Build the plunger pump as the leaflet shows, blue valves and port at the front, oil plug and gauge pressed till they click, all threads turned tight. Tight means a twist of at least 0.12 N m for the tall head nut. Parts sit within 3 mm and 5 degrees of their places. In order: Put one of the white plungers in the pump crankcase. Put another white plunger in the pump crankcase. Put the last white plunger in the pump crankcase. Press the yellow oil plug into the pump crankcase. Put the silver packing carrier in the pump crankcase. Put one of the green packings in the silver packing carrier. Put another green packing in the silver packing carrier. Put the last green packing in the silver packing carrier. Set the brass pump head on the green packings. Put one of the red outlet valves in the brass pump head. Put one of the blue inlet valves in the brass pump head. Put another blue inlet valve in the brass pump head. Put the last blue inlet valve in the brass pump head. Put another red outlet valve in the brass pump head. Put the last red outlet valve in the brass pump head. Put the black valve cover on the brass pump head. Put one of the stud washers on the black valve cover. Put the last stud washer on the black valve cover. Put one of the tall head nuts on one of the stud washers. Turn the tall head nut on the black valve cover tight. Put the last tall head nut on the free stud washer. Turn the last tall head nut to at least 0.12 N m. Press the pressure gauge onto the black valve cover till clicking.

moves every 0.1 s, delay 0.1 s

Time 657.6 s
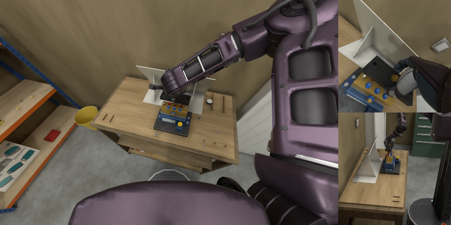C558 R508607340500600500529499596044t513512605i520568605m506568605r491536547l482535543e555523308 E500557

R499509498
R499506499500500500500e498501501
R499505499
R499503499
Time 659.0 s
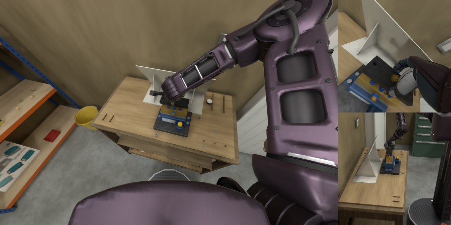C558 R507612339500600500526500597044t513512605i520568605m506568605r491536547l482535543e554526310 E500557

hold
Ri499484497m499485497
hold
hold
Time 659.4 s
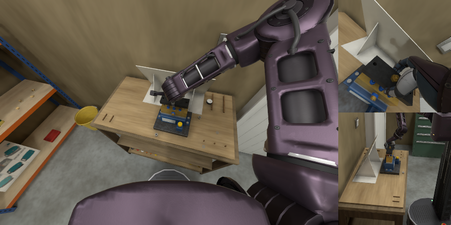C558 R508612339500600500526500597044t513512605i520568605m505568605r491536547l482535543e554526310 E500557

R500502498501500502500
R501504497501500503500
R501503497501500503500
hold
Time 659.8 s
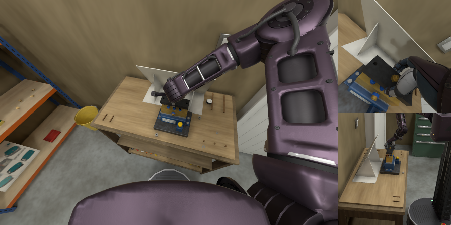C558 R508613339498600501526500597044t513511605i520568605m505568605r491536547l482535543e556528310 E500557

R499500498
R498502498
R499504499
R499504499
